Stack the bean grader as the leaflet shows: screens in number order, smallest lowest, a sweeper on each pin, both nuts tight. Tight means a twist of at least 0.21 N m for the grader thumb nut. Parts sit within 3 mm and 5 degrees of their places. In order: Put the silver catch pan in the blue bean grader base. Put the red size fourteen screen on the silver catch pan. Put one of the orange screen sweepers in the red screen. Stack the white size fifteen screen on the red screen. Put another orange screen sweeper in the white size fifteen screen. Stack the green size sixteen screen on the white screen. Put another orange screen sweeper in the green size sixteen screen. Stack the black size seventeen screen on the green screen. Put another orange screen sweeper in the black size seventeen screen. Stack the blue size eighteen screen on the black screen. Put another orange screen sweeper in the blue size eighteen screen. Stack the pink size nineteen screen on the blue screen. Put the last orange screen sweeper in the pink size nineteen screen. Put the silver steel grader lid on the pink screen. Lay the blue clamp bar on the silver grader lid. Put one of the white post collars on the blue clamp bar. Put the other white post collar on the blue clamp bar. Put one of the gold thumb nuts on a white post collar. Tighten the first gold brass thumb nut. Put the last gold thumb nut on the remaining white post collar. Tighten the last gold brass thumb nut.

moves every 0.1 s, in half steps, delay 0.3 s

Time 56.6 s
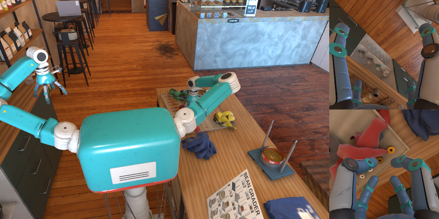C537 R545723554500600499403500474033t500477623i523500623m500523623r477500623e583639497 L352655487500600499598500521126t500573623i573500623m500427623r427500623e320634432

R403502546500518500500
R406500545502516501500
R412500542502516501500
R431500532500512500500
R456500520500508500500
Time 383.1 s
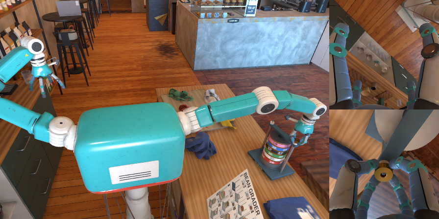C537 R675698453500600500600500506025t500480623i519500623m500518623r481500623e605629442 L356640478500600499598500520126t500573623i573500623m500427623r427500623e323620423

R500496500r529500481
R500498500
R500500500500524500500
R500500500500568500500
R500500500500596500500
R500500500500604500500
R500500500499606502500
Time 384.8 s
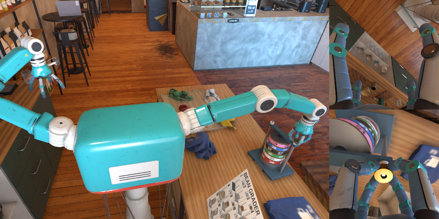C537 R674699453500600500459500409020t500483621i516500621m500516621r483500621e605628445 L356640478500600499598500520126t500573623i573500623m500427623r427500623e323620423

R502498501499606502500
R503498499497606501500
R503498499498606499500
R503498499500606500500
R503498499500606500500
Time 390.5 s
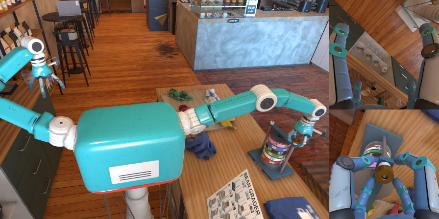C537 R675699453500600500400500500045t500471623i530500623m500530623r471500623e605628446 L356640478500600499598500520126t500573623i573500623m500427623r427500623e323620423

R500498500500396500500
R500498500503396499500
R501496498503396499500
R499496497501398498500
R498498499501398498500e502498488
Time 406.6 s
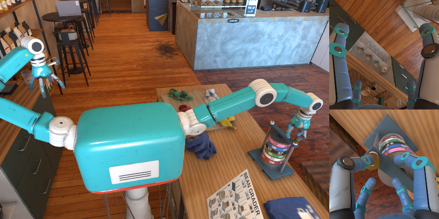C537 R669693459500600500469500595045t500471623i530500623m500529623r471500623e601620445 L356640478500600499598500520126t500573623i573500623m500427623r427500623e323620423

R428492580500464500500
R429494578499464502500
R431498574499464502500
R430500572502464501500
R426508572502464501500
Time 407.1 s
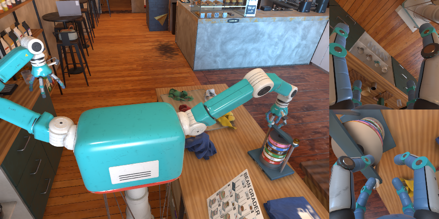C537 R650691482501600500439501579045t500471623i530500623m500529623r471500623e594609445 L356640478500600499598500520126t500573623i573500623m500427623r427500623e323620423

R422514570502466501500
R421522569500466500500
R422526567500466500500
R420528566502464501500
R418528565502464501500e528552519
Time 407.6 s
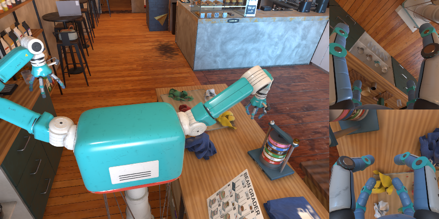C537 R630693503500600500416500554045t500471623i530500623m500529623r471500623e593608449 L356640478500600499598500520126t500573623i573500623m500427623r427500623e323620423

R418532561500464500500
R418536556500464500500
R417540551500464500500
R416540548503464499500
R414542547503464499500
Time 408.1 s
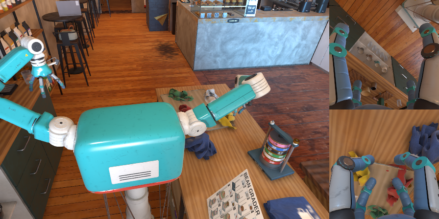C537 R607702521500600500402500522045t500471623i530500623m500529623r471500623e600621455 L356640478500600499598500520126t500573623i573500623m500427623r427500623e323620423

R411544544503462499500
R410546543500462500500
R412548542500464500500
R414548543502464501500
R416550544502464501500
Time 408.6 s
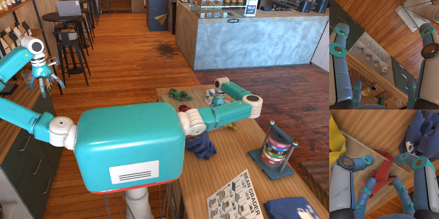C537 R584715535500600500401500487045t500470623i530500623m500529623r471500623e605654466 L356640478500600499598500520126t500573623i573500623m500427623r427500623e323620423

R415552545500464500500
R418552545500464500500
R419552546502464501500
R419554546503464499500
R420552544501464498500
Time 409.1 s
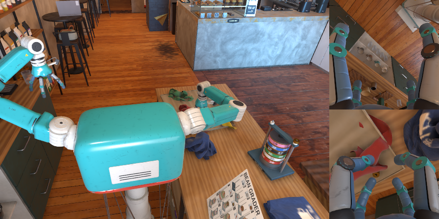C537 R560729547500600500411500454045t500470623i530500623m500529623r471500623e592673483 L356640478500600499598500520126t500573623i573500623m500427623r427500623e323620423

R426550542500466500500
R442538533502474501500
R462524521502484501500
R482510509502492501500
R495500502
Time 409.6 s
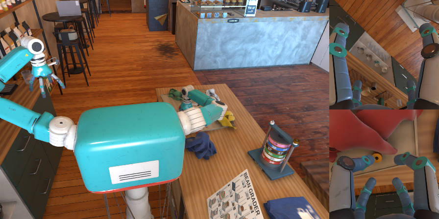C537 R538745560500600499432500427045t500470623i530500623m500529623r471500623e573683498 L356640478500600499598500520126t500573623i573500623m500427623r427500623e323620423

hold
R501498498500500500500
R503502499t500501499i499500499
R510518498t500501500i499500500
R514536499
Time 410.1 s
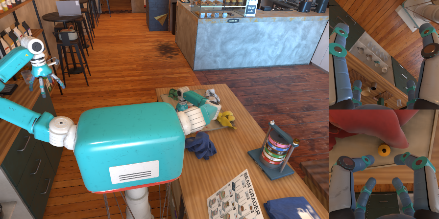C537 R533748563500600500438500421045t500470623i530500623m500529623r471500623e567685501 L356640478500600499598500520126t500573623i573500623m500427623r427500623e323620423

R514556499
R512566499
R507554499
R503532499
R501512498
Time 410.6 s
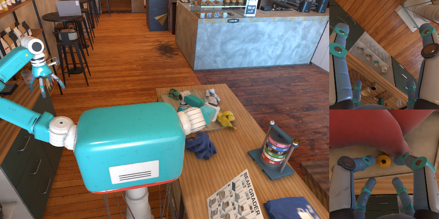C537 R535758563500600500438500421044t500471623i529500623m500529623r471500623e566688500 L356640478500600499598500520126t500573623i573500623m500427623r427500623e323620423

R501502498
hold
hold
Rt500504500i496500500m500497500r503500500
Rt500511500i489500500m500489500r511500500
Rt500506500i492500500m500491500r509500500
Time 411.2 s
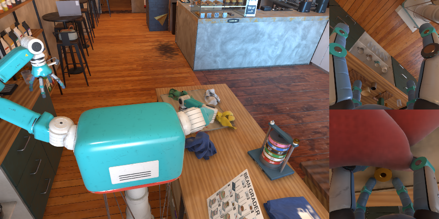C537 R536765563500600500438500421044t500472623i529500623m500529623r471500623e563691499 L356640478500600499598500520126t500573623i573500623m500427623r427500623e323620423

Rt500513494i481500492m500482493r518500493
Rt500525486i466500478m500467479r533500479
Rt500525485i467500477m500468478r532500477
R501492498t500520488i472500482m500473482r528500482
R501474498t500520488m500472482r528500482
R502452496i472500481r529500481
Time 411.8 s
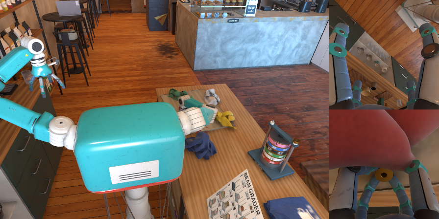C537 R536765563500600500438500421021t500483621i517500621m500517621r482500621e563691499 L356640478500600499598500520126t500573623i573500623m500427623r427500623e323620423

R513428489t500521487i471500480m500471481
R530410477500498500500r530500480
R552414462t500523485i469500478m500469478r531500478
R566426451500498500500t500525483i466500474m500466474r534500474
R575436447498496499500t500527482i465500472m500465473r536500472
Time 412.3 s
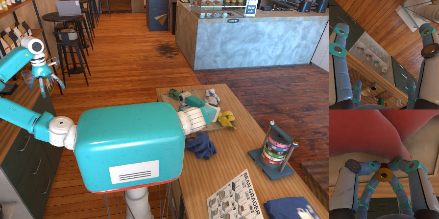C537 R537756563500600500438500421021t500483621i517500621m500517621r482500621e568687499 L356640478500600499598500520126t500573623i573500623m500427623r427500623e323620423

R580442447497494501500r535500472
R582444448t500526482
R582446448500496500500
R584446447500494500500i466500474m500466474r534500474
R583444449
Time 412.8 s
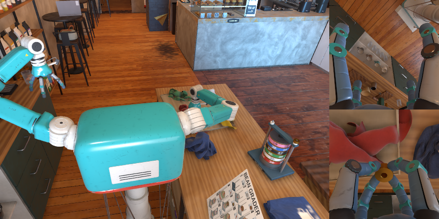C537 R555736550500600500441500419020t500483621i517500621m500517621r483500621e589675487 L356640478500600499598500520126t500573623i573500623m500427623r427500623e323620423

R583444449500496500500
R582446448
R583446446499496502500
R584446447497496501500
R582446448498496499500
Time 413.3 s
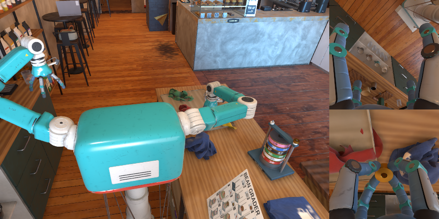C537 R578722536500600500444501417020t500483621i517500621m500517621r483500621e603656469 L356640478500600499598500520126t500573623i573500623m500427623r427500623e323620423

R581446450500496500500
R583446451500496500500
R585446450500496500500
R589448452500496500500
R591452453499496502500
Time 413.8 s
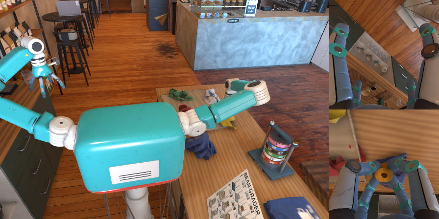C537 R600707522500600500448500415020t500483621i517500621m500517621r483500621e601625455 L356640478500600499598500520126t500573623i573500623m500427623r427500623e323620423

R591456453499496502500
R591458456500496500500
R594462455500496500500
R596470456500494500500
R598480457
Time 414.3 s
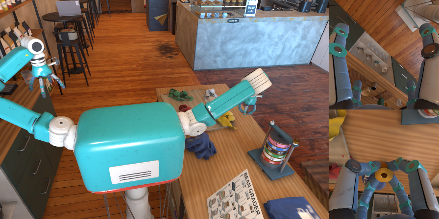C537 R625694509500600500451500413020t500483621i517500621m500517621r483500621e595611449 L356640478500600499598500520126t500573623i573500623m500427623r427500623e323620423

R592486458498496499500
R571492468
R548496478
R524496488
hold
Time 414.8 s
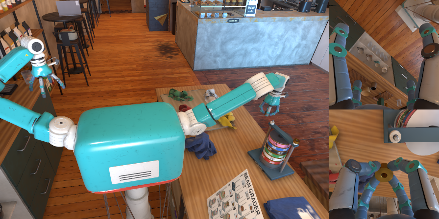C537 R651687496500600500454500411020t500483621i517500621m500517621r483500621e599617449 L356640478500600499598500520126t500573623i573500623m500427623r427500623e323620423

hold
R500498500
R502500501
R509514505
R515528510503498499500
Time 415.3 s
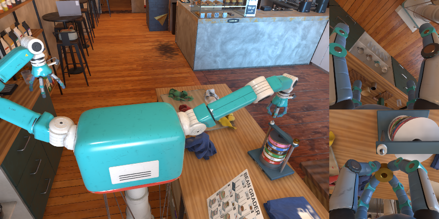C537 R657686493500600499454499411020t500483621i517500621m500517621r483500621e601621450 L356640478500600499598500520126t500573623i573500623m500427623r427500623e323620423

R515536510
R511536506500496500500
R504522502500486500500
R500508500500476500500
R499502497501468498500
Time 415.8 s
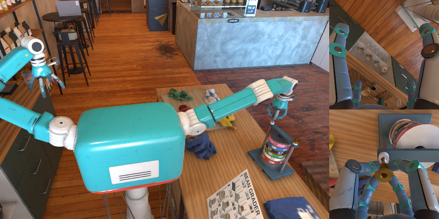C537 R660692495500600500455501411020t500483621i517500621m500517621r483500621e603626452 L356640478500600499598500520126t500573623i573500623m500427623r427500623e323620423

R500502500501464498500i466501475m499467475r534501475
R500502500500464500500
R500504500502468501500
R501502498500476500500
R501500498500482500500t500525483i467501475r534501475
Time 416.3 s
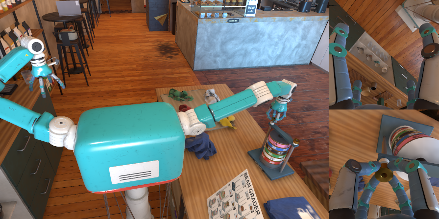C537 R661696495501600500477501403020t500483621i517500621m500517621r483500621e603628453 L356640478500600499598500520126t500573623i573500623m500427623r427500623e323620423

R500506500i467501475r534501475
R500510500i467501475r534501475
Ri467501475m499467476r533501475
Ri467501475m499467476r534501475
Ri467501475m499467476r533501475
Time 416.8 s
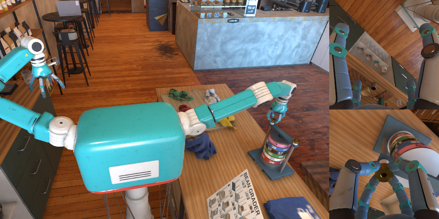C537 R661698496500600500498500400020t500483621i516500621m500517621r483500621e604629453 L356640478500600499598500520126t500573623i573500623m500427623r427500623e323620423

Ri467501475r533501475
R502500501500506500500t500526481i465501472m499465472r535501472
R502500501500542500500t500528480i464501470m499464470r537501470
R500500500499580502500i463501470m499463470r537501470
R500500500499596502500i463501470m499463470r537501469
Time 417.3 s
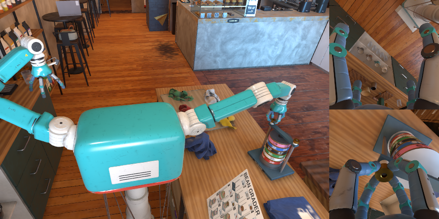C537 R660698495500600500498501400020t500483621i516500621m500517621r483500621e604629453 L356640478500600499598500520126t500573623i573500623m500427623r427500623e323620423

R502500501499598502500i463501469r537501469
R500500500500598500500i463501469r537501469
R500500500498598499500i463501469r537501469
R502500501497598501500i463502469r537502469
R502500501499600502500i463502469r537502469
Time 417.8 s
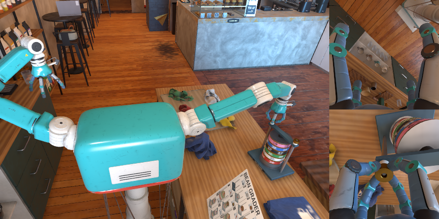C537 R660698495500600500435500424020t500484621i516500621m500517621r483500621e604629453 L356640478500600499598500520126t500573623i573500623m500427623r427500623e323620423

R502500501500600500500i463502469r537502469
R502500501500598500500i463502469m499463469r537502469
R502500501499598502500i463502469m499463469r537502469
R502500501499600502500i463502469r537502469
R502500501500598500500i463502469r537502469
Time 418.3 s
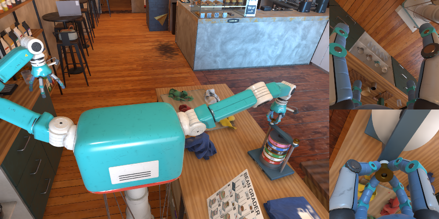C537 R660698495501600500400501507020t500484621i516500621m500517621r483500621e604629453 L356640478500600499598500520126t500573623i573500623m500427623r427500623e323620423

R502500501500598500500i463502469r537502469
R502500501500598500500i463502470m499463470r537502470
R502500501500598500500i463502469r537502469
R502500501499600502500i463502469m499463470r537502470
R502500501499600502500i463502469m499463470r537502470
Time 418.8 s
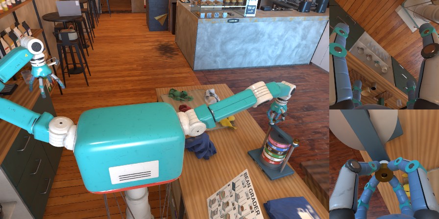C537 R660698495501600500447500584020t500484621i517500621m500517621r483500621e604629453 L356640478500600499598500520126t500573623i573500623m500427623r427500623e323620423

R502500501500598500500t500528479i463502469m499463470r537502469
R502500501500592500500i463502469m499463470r537502469
R502498501500556500500i463502469m499463470r537502469
R503498499502520501500i463502469m499463470r537502469
Ri463502469m499463470r537502469
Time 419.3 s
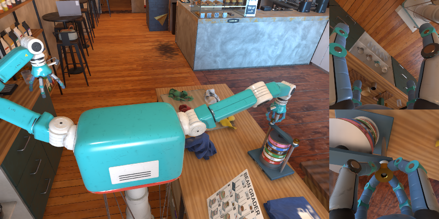C537 R660698495500600500537500593020t500484621i516500621m500517621r483500621e603629454 L356640478500600499598500520126t500573623i573500623m500427623r427500623e323620423

Ri463502469m499463470r537502469
R502500501t500522486i470502479m499470479r530502479
Rt500508496i488501495m500488495r512501495
Rt500499500i501500500m500501500r499500500
Rt500498500i502500500m500502500r498500500
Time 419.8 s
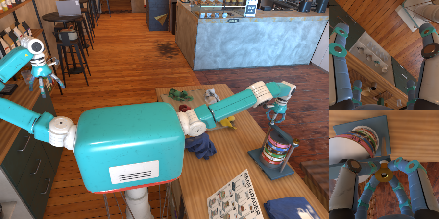C537 R660698495500600501559500580020t500483621i517500621m500517621r483500621e603629454 L356640478500600499598500520126t500573623i573500623m500427623r427500623e323620423

Rt500498500i502500500m500503500r498500500
R503500499t500497500i503500500m500503500r497500500
Rt500492501i509500501m500508501r491500501
Rt500491501i510500501m500508501
Ri507500501m500507501
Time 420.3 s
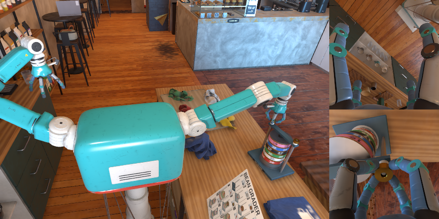C537 R660699496500600501559499581026t500480622i519500622m500519621r480500622e603629454 L356640478500600499598500520126t500573623i573500623m500427623r427500623e323620423

Rm500504501r497500501
R500498500500492500500
R500498500500454500500i501500500
R500498500501412498500r499500500
R501498498501396498500m500501500
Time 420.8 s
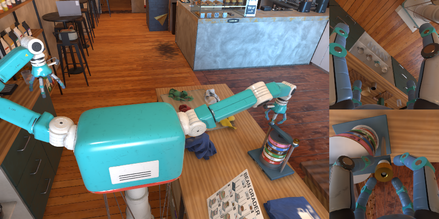C537 R661699495500600501559499581044t500471623i529500623m500528623r472500623e604629454 L356640478500600499598500520126t500573623i573500623m500427623r427500623e323620423

R499496497501392498500
R499498497500390500500
R500498500500392500500
R500498500500392500500
R501498498503392499500
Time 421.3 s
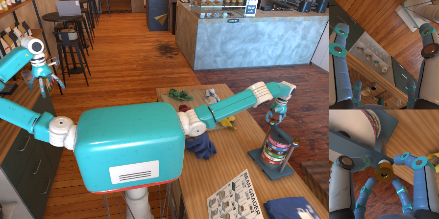C537 R661699496501600501488500599046t500470623i530500623m500529623r470500623e603629454 L356640478500600499598500520126t500573623i573500623m500427623r427500623e323620423

R501498498503392499500
R500498500501392498500
R500498500500392500500
R500498500500392500500
R501498498501390498500
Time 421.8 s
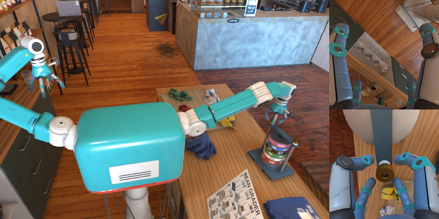C537 R661699496500600501408500540046t500470623i530500623m500530623r470500623e604629453 L356640478500600499598500520126t500573623i573500623m500427623r427500623e323620423

R499498497503390499500
R498498499502392501500
R500498500501392498500
R502498501501392498500
R501496498500392500500
